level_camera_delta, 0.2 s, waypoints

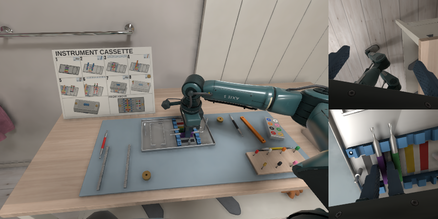R 89 456 397, 0 100 0, -11 0 99, 14. L -487 328 8, -1 100 0, 30 0 95, 110. Base. Camera 1310, 0 65 76, 100 0 0

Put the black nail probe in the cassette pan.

R500496500501500500507 L500499500500501500500 B501500500
